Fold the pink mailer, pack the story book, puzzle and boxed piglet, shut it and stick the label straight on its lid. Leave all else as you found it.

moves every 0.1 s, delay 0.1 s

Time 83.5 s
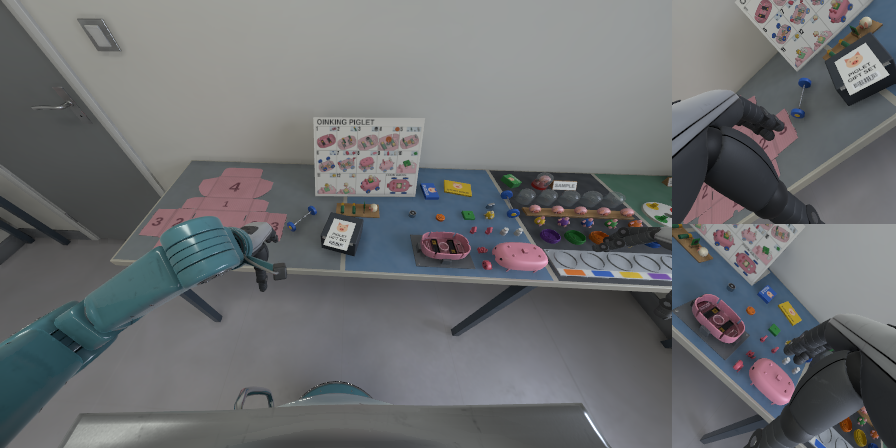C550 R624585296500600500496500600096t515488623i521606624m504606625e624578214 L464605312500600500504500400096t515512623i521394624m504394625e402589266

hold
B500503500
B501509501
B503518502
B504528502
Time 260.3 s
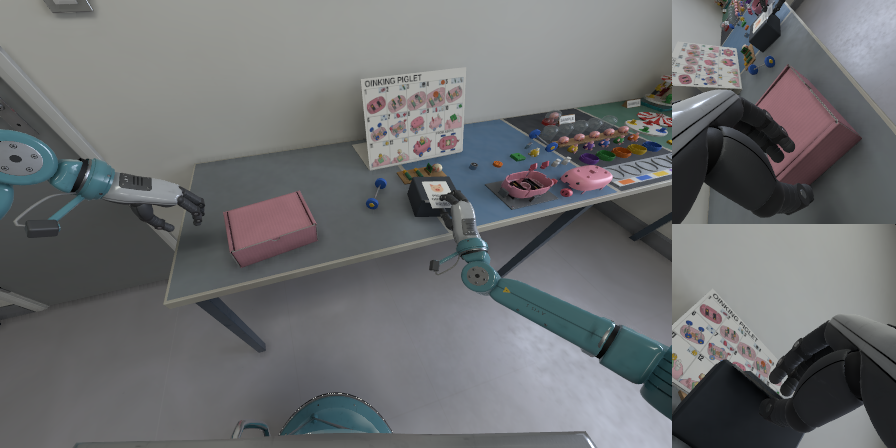C550 R575611363497543590498409542013t515532625i521561625m504558626e616585255 L419589324494599512410500456036t515479624i521428625m504428626e374562247

Rt500505500i500495500m500494500
Rt500505500i500495500m500495500
Rt500505500i500495500m500498499
Rt500501500i500495500
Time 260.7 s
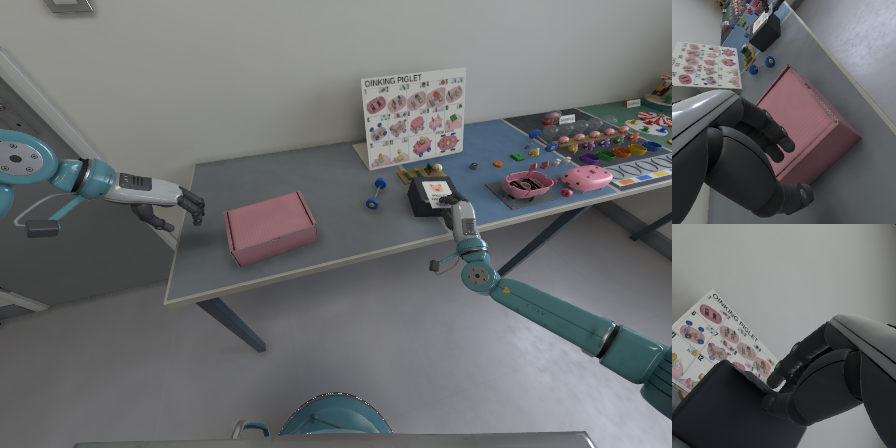C550 R575611363497542590498409542003t515537625i521555626m504553626e616585255 L419589324494599512410500456036t515479624i521428625m504428626e374562247

Rt501506498i499497499m501495498
Rt501512495i499493496m501493497
Rt502517493i499491495m501492496
R500500500
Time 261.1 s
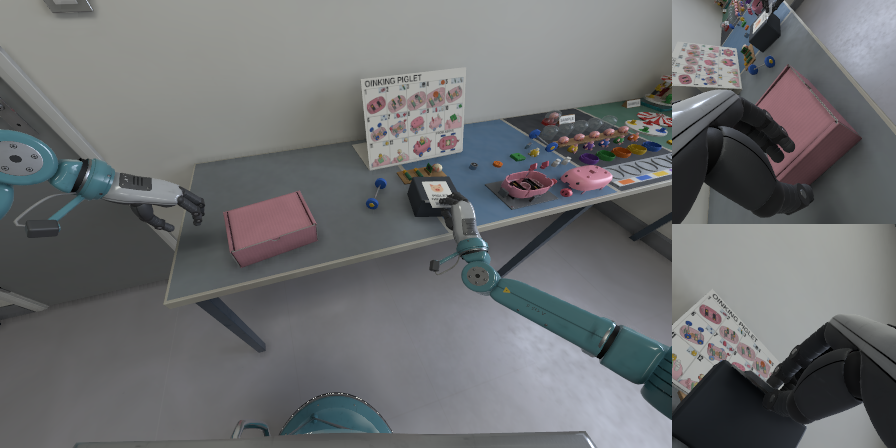C550 R575610363497542591498409542000t515539624i521552625m504553626e616585255 L419589324494599512410500456036t515479624i521428625m504428626e374562247

R500494500m500492496
R499486500t501514495
R499479499t501513495
R500473498
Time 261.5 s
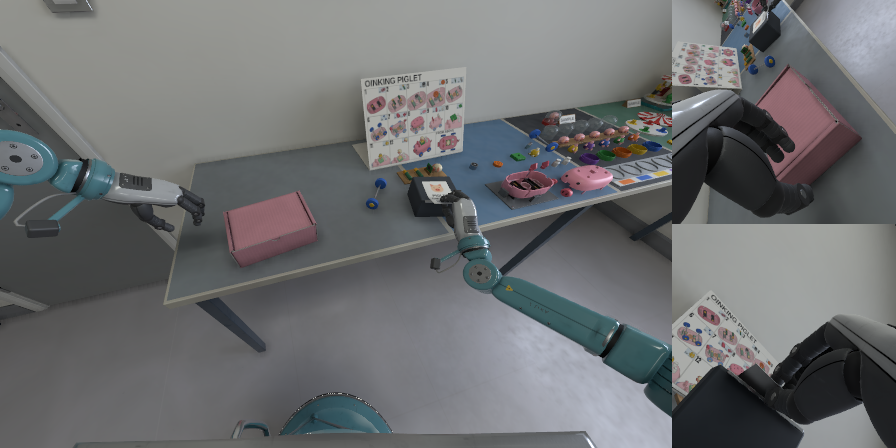C550 R575608363497543590498409542000t515541623i521552624m504552625e617584255 L419589324494599512410500456036t515479624i521428625m504428626e374562247

R501469497
R499467495
R493464490501499500500
R485464486e511484498
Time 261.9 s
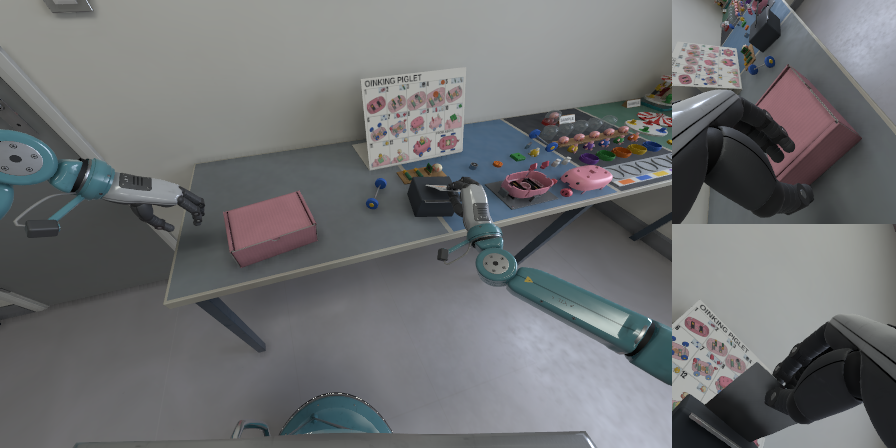C550 R575595362497543590498410543000t515541623i521552624m504551625e622579253 L419589324494599512410500456036t515479624i521428625m504428626e374562247

R471476487500497501500
R459489491500496501500
R452498494500495501500
R452500495500495500500
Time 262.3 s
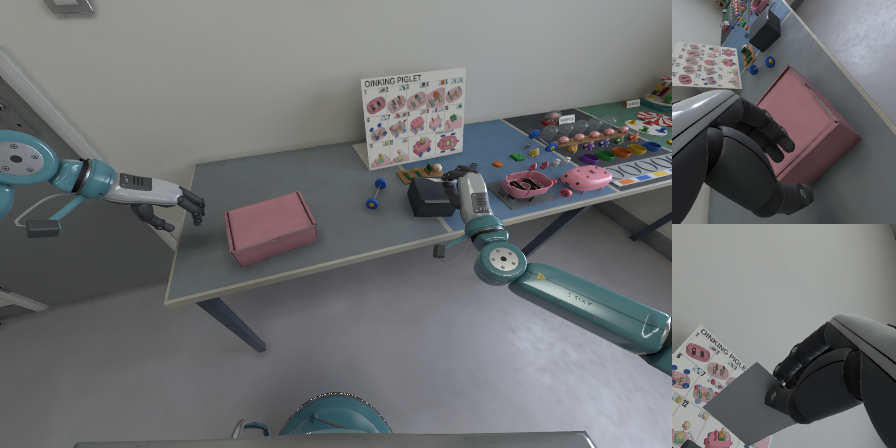C550 R561585356492542590497409542000t515541623i521552624m504551625e620580256 L419590324494599512410500456036t515479624i521428625m504428626e374562247

R451501495500495500500e477519516
R452501495500495501500e476517517
R452501495500495501500e474517516
R452501495500496500500e471518515
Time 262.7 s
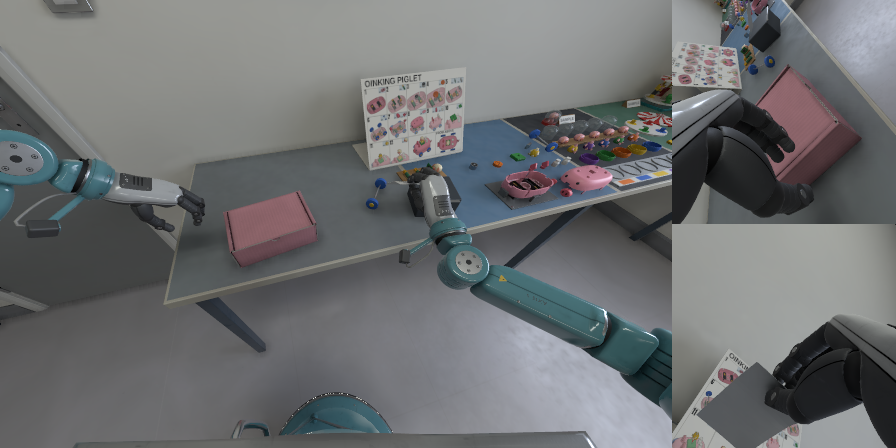C550 R543585354486542590495409542000t515541623i521552624m504551625e612586261 L419589324494599512410500456036t515479624i521428625m504428626e374562247

R452501495500496500500e469517514
R452501496500495501500e468514513
R451501495500495501500e468513513
R452501495500495501500e467511513
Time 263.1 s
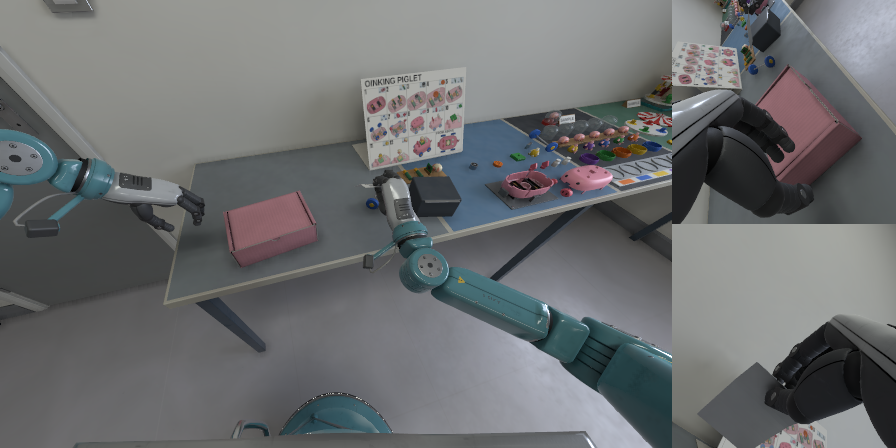C550 R522586351480542588493409542000t515541623i521552624m504551625e599593266 L419589324494599512410500456036t515479624i521428625m504428626e374562247

R452501495499495501500e466510512
R452501495499495500500e465508510
R452501495500495500500e464507509
R452501495500495501500e464505509
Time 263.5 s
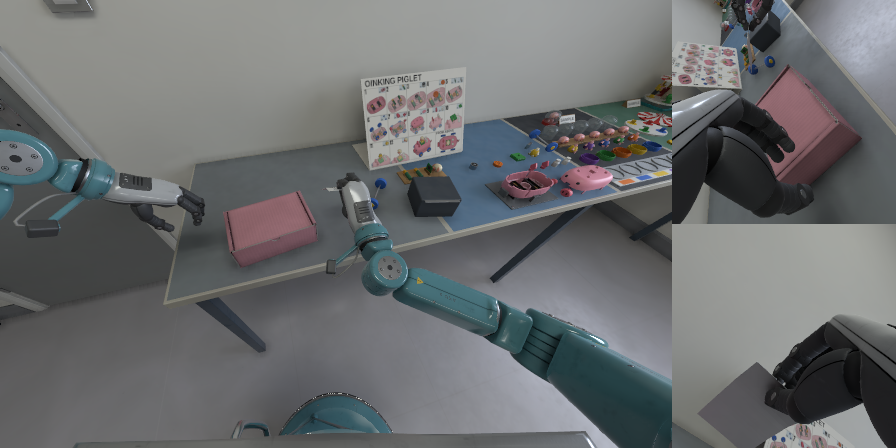C550 R498586348473543586490410542000t515541623i521552624m504551625e580598272 L419589324494599512410500456036t515479624i521428625m504428626e374562247

R452501495500495501500e463503508
R452502495500495501500e463501507
R452501495500495500500e463499506
R452501495499495500500e462497505
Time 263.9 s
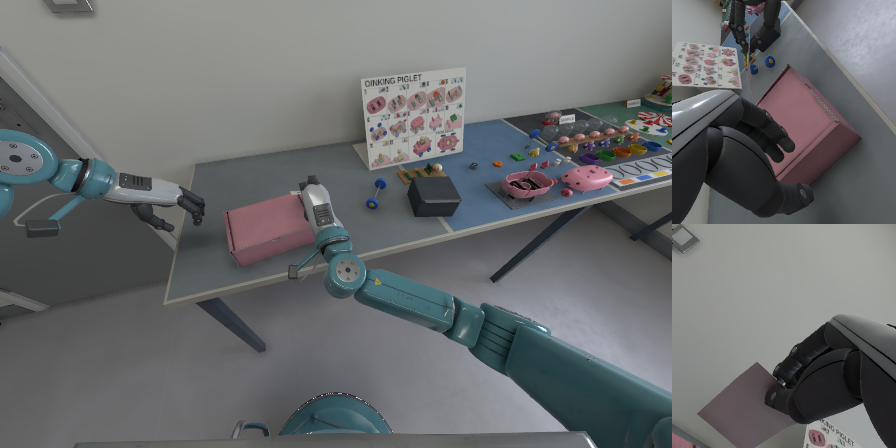C550 R477587346467542585489409541000t515541623i521552624m504551625e564598275 L419589324494599512410500456036t515479624i521428625m504428626e374562247

R452501495499495501500e462495504
R455501495500496501500e466491507
R472500497500497500500e479492507
R490500499e494497503
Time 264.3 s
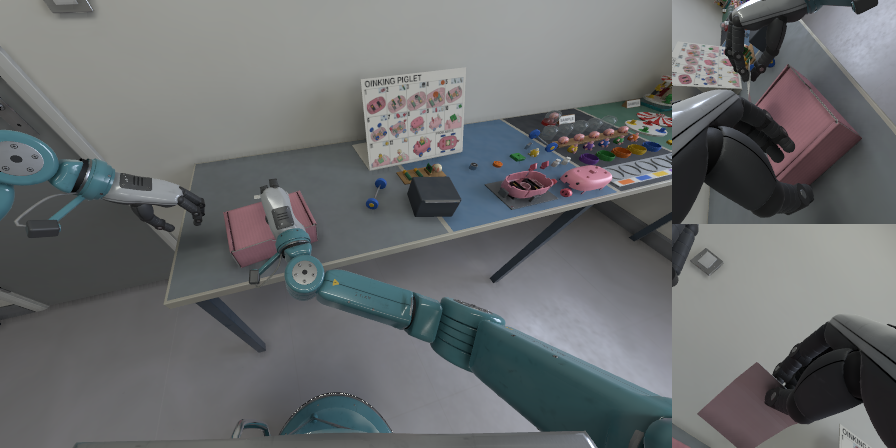C550 R460587343462542583487409540000t515541623i521552624m504551625e552596276 L419590324494599512410500456036t515479624i521428625m504428626e374562247

Re500500501
hold
R500502501501499499500t500512496 L501500503
R496509505503496494500 L510502516
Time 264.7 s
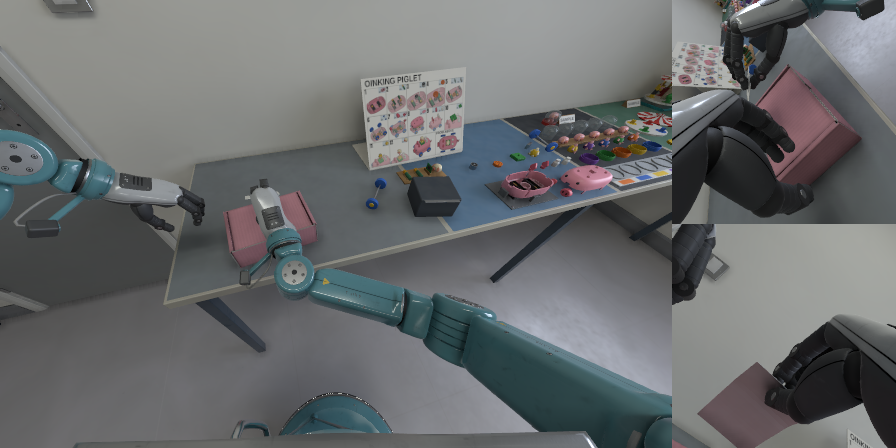C550 R457587343461542582486410540000t515541623i521552624m504551625e551595277 L419589324494599512410500456036t515479624i521428625m504428626e375562248

R494516508504493490500 L519504530
R496519506503494492500 L524505537
R500517499 L524504538500501501500
R503515492 L524504537
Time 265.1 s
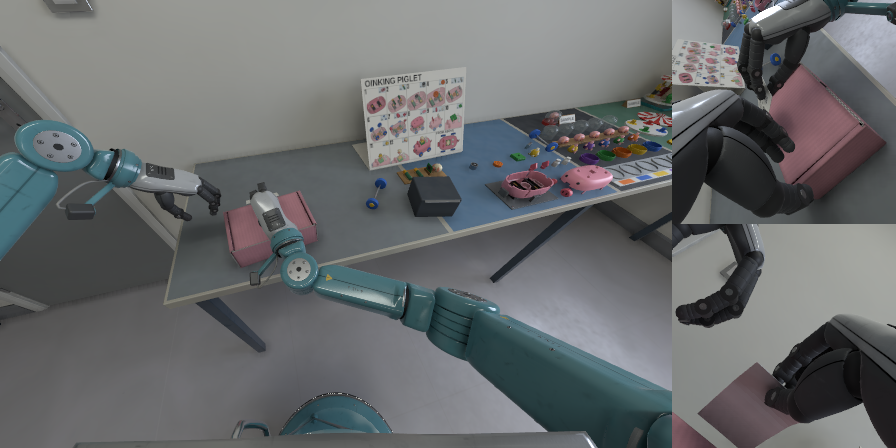C550 R455593345459542581474410534000t515541624i521552624m504551625e552595278 L427591337494599512410500456036t515479624i521428625m504428626e384567263

R505514490 L525504537
R505514491 L525506536
R504514491 L526508533
R503515492e503503497 L529515524
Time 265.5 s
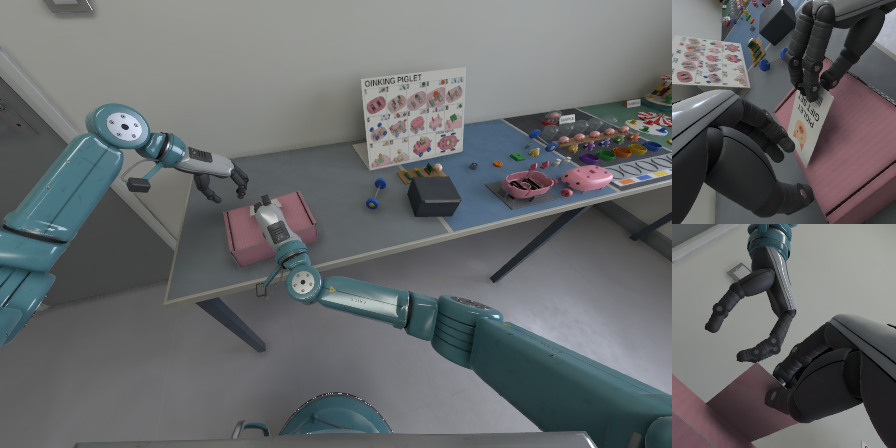C550 R457599342459542581474410534000t515541624i521552624m504551625e554597276 L435593351494599512410499457036t515479624i521428625m504428626e394568275

R502515494 L531522513
R502510497 L528526501
L522526495
L513522495
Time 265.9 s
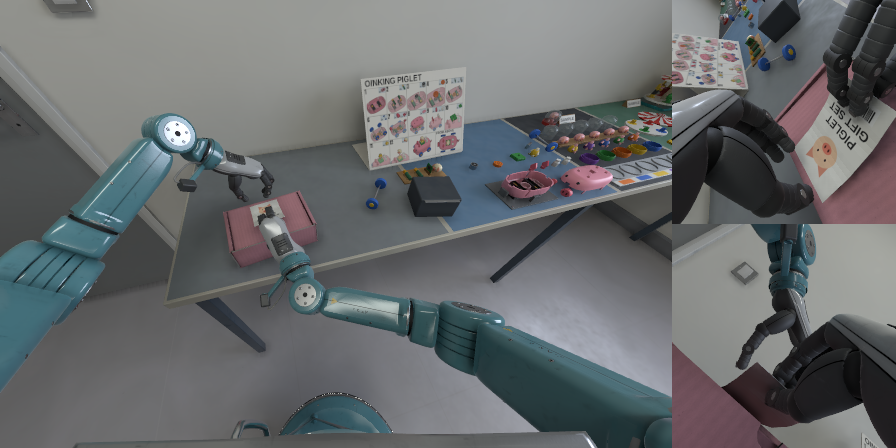C550 R458604339459542581474410534000t515541624i521552624m504551625e555598275 L448601358493599512410499457036t515479624i521428625m504428626e403571280

L505517498
L499510502
L496505505
L495505507
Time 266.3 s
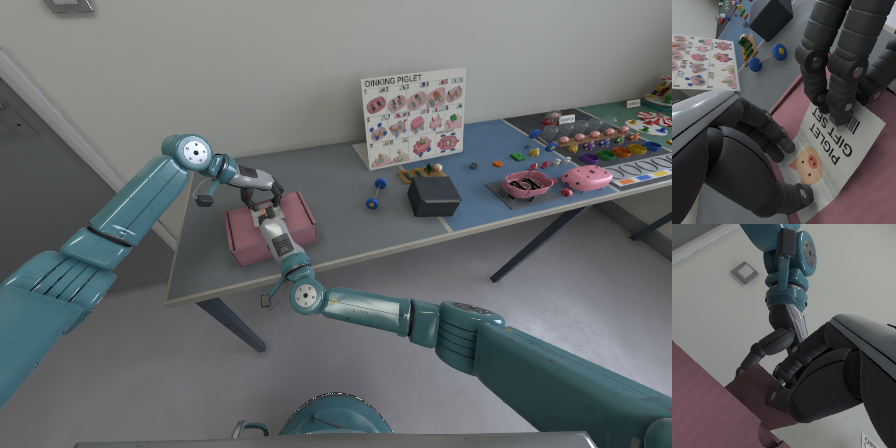C550 R458604339459542581474410534000t515541624i521552624m504551625e555598275 L451608357494599513410500457036t515479624i521428625m504428626e405574280

L495505507
Lt499500500
hold
hold
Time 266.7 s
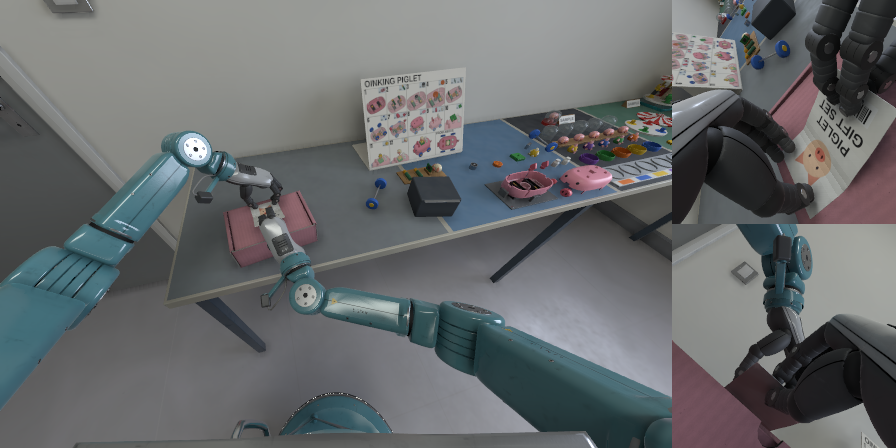C550 R458604339459542581474410534000t515541624i521552624m504551625e555598275 L450608359494599513410500457036t516479624i521428625m504428626e405574281

Rt500506498i500496499m500497499 L498509500i499499501
Rt501500500i500499500m500499500 L498512500
Rt500499500i500501500m500501500 Li499498501
Rt500498500i500502500m500502500 L497513501t499499500
Rt500498500i500503500m500503500 Li500497501
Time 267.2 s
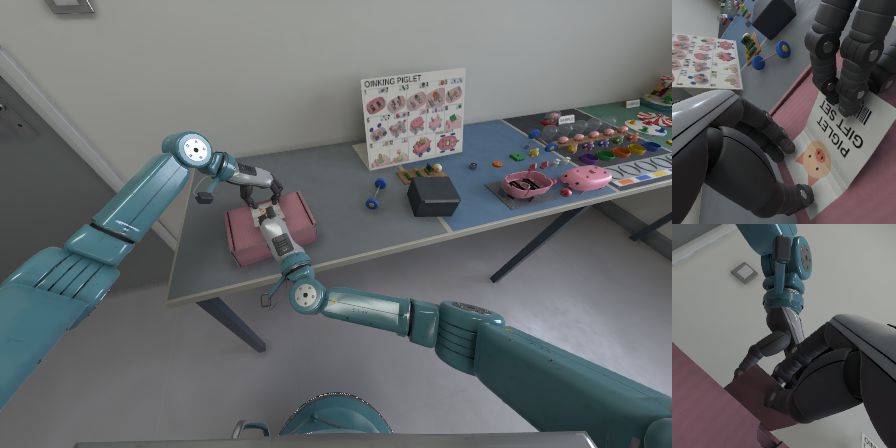C549 R458604339459542581474410534000t515540624i521553625m504552626e555598275 L450608360495599513410501457036t515479624i521429625m504428626e405574281

R500501500t500498500i500503500m500503500
R502501495t500493500i500507500m500509500 Li500496501
R505501490t500492500
R507499485t500494499i500505501
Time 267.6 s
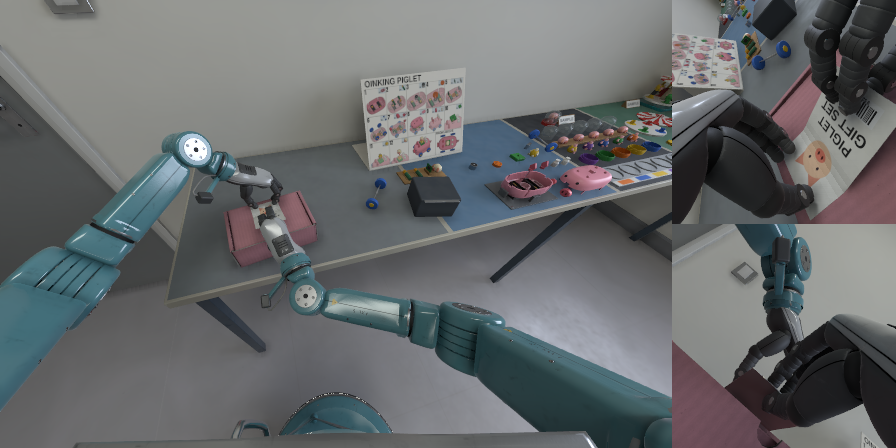C550 R459605338460543581474410534012t516532625i521558625m504558625e556599274 L450608360495599513410501457036t516479624i521429625m504428626e406574281

R508499482t500497499 Lt498499500i500496501
R507499480500500500500 Li500496501
R507499478t500501499i500501500 Lt496500500
R508499476t501502499 Lt499500500i499495501
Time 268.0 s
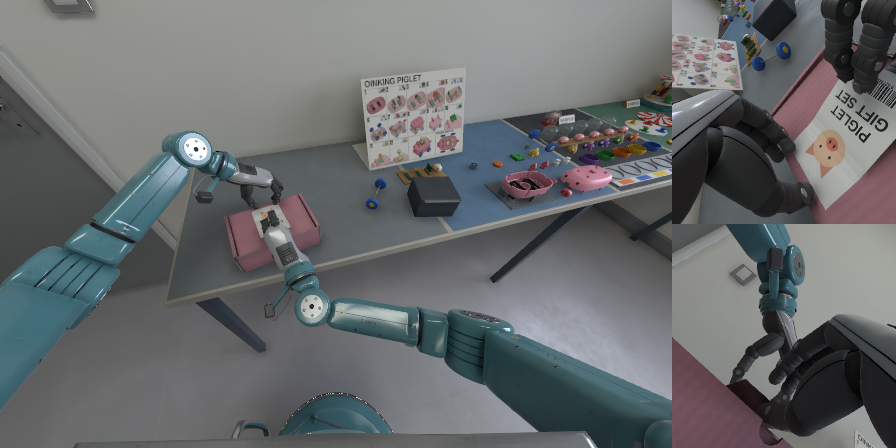C550 R462604332460542581474409534020t514527625i521562626m504562626e560601271 L451607360495599513410501457035t515478624i522429625m504428626e405574281

R510500479t501502499 Lt499501500
R505501489t501502499 L497513500
Lt500502501
R500501501t500501500
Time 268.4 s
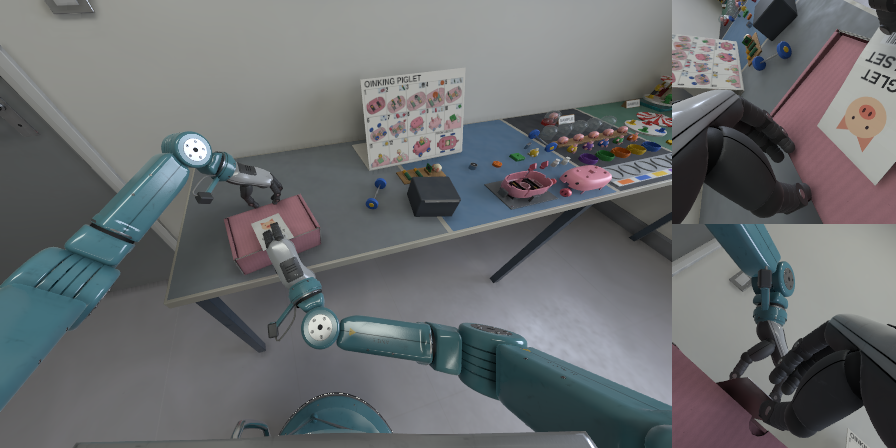C549 R465604325459542581474410534018t515529623i521562626m504562626e564603268 L450608360495599513410501457034t514477624i521428625m504428626e405574281

Rt500501501 Lt500503501
hold
Lt501504500
hold
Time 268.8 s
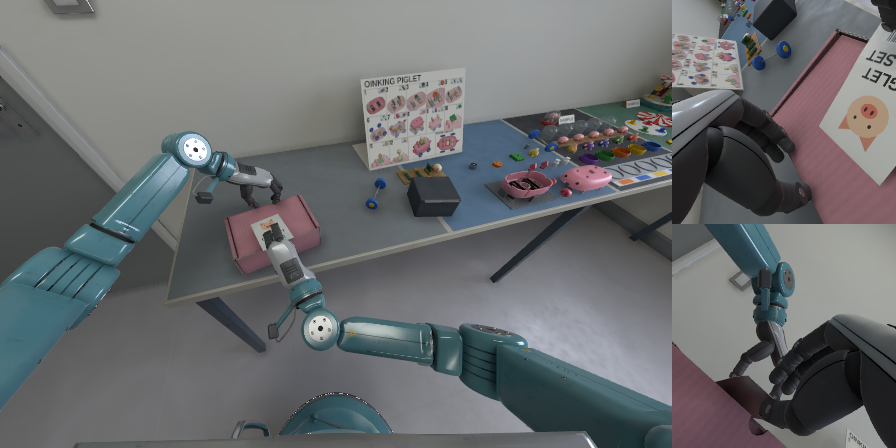C549 R465604325460542581474410534017t516530624i521562626m504562626e564603268 L450608360495599513410501457034t514477624i521428625m504428626e405574281

hold
Rt500499500i500494500m501494500 L497506500t501504501i500496501
L497499499t501504501
Ri500494500m500494500 L500498495499498502500t501503501
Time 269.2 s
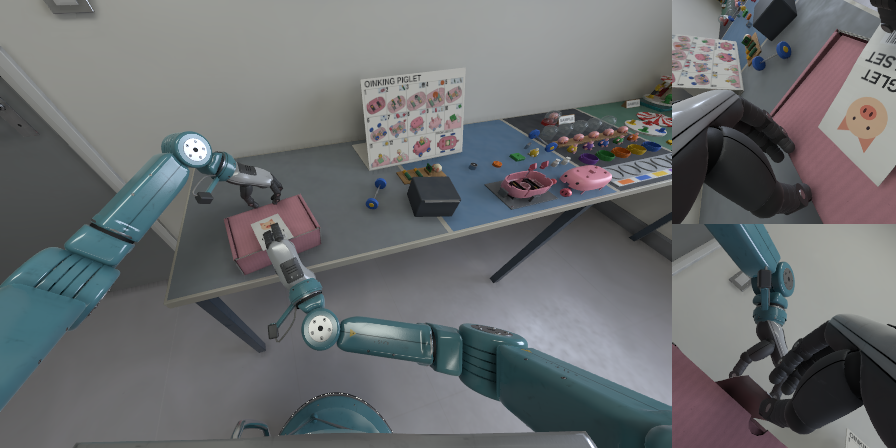C550 R465604325460542581474410534015t516530624i521560626m504559626e564603268 L450607359495599513410501457037t515480624i521427626m504428626e405574281

Ri500494499m500494499 L504499489499497501500t500499500
Ri500494499m500494499 L506499485500497500500i500502500
Rt500502500i500498500m500499500 L505500486500497500500t500498499i500503499
Rt500507499i499497499m500500499 L503503492
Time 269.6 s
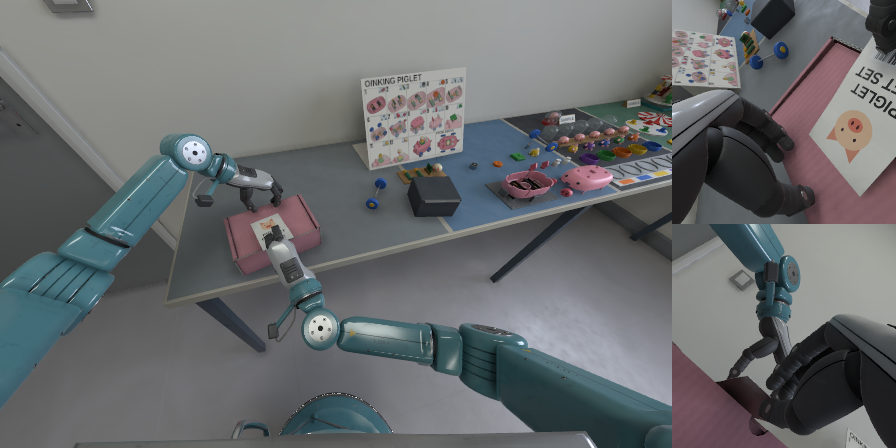C550 R465604325460542581474410534009t515530624i521553625m504553625e564603268 L451607355493599512411499454039t515480625i521425626m504428626e403575278

Rt501513496i499495497m500499498 L501506497t500499500
Rt501515495i499492496m500496498 L500507500
L500509500
Rt501509498i500493498m500496499
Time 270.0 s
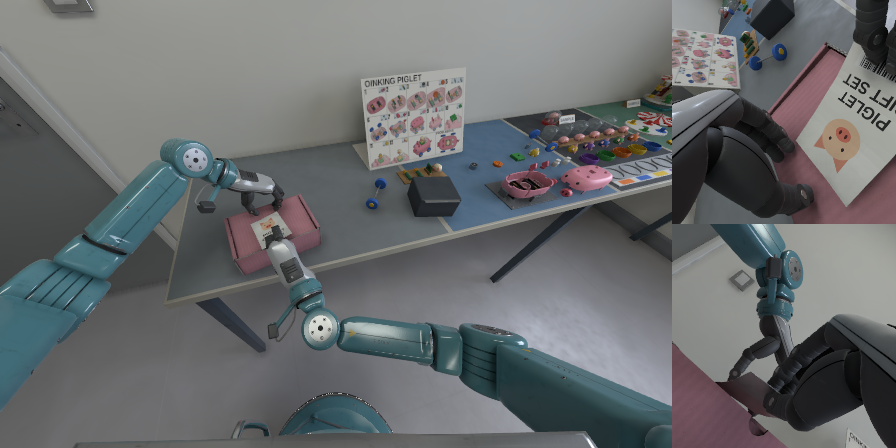C550 R465604325460542581474410534000t516538622i521550623m504552624e564603268 L452608353493599512412500453036t515479624i521428625m504428626e402576277

Rt501509497
Rt501510497i499492497m501496498 L499509500i501499501
Rt501511496i499491496m501495498 Lt500499500
hold
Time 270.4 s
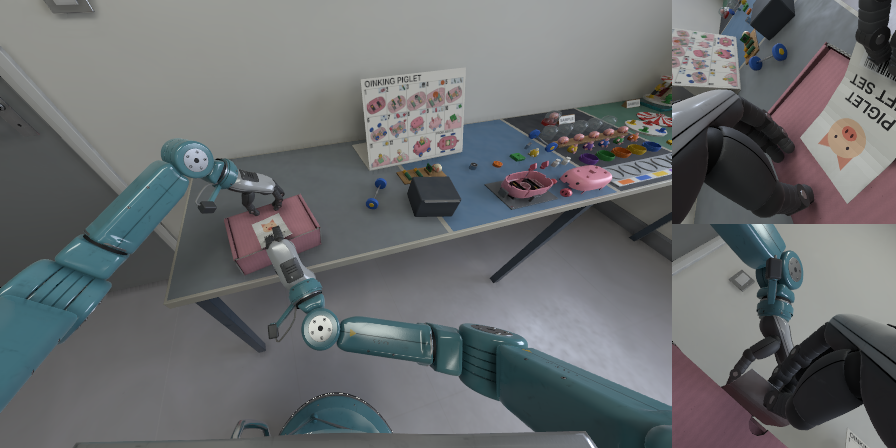C550 R465604325460542581474410534000t516538622i521549624m504551624e564603268 L453608354493599512412500452036t515479625i521428625m504428626e403576277

hold
hold
Lt499498500i501498501
R499501502
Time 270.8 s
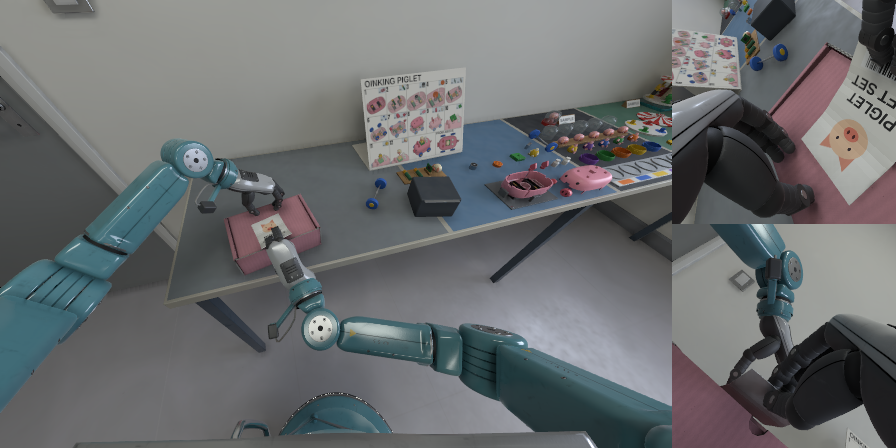C550 R465604325460542581474410534000t516538623i522549624m505550624e564603268 L453608354494599513412500452036t515480625i521429625m504428626e403576277

Li501497501
Lt499498499
Lt499498499
hold
R500499501 Li500496501
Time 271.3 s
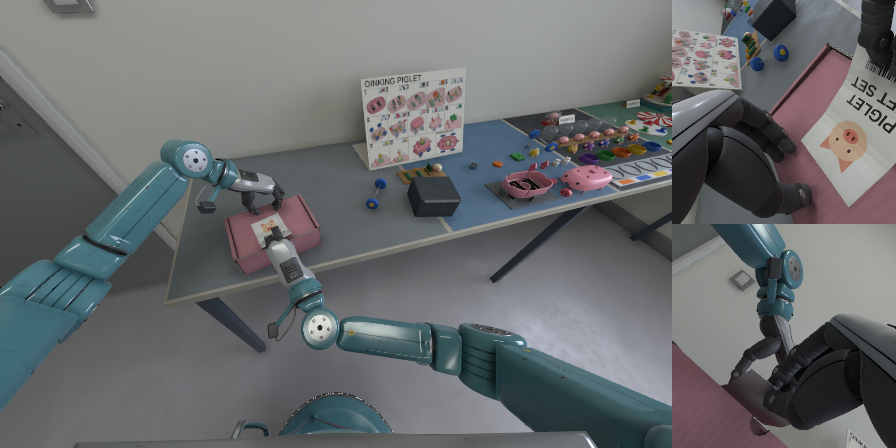C550 R465604325460542581474410534000t516538623i522549624m505550624e564603268 L453608354494599513412501452034t515477624i521429625m504428626e403576277

R499493502e501497505 Lt501501501
R499487504 Li500495501
R498484505
R497484507
